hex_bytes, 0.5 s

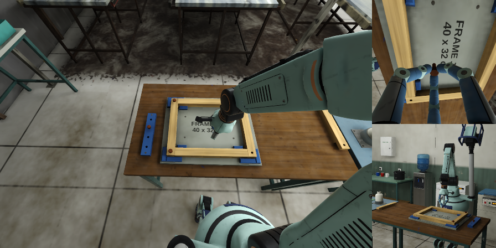R 131 557 277, -4 99 13, 49 -9 87, 12, tips 0 -14 145, 13 7 146, -12 7 146. Base. Camera 669, 0 88 48, 100 0 0

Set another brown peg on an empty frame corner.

2478D379C89474480FFFF8008008007F480E7F7800800800800800800
